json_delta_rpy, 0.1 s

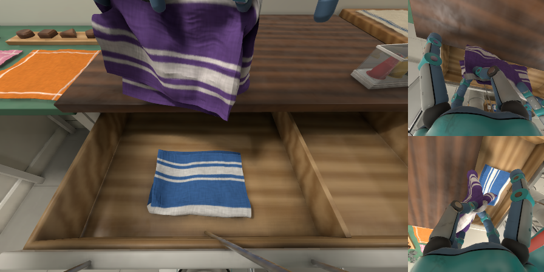R 353 -50 1007, 1 0 -100, -87 49 -1, 0, tips 0 -4 120, 75 0 122, 0 8 120, -81 0 120. L 400 116 1003, 2 0 -100, 87 -49 2, 0, tips 0 1 120, 76 0 122, 0 -12 120, -75 0 122. Base. Head -1 56. Camera 148 -1 1045, 56 -1 -83, -1 -100 0

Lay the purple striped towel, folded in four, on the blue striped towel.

{"right": {"position": {"x": -5.0, "y": -9.0, "z": -9.9}, "rotation": {"roll": -0.7, "pitch": -1.6, "yaw": 3.5}}, "left": {"position": {"x": -15.6, "y": -6.7, "z": -9.3}, "rotation": {"roll": -0.7, "pitch": -1.5, "yaw": 3.3}}}
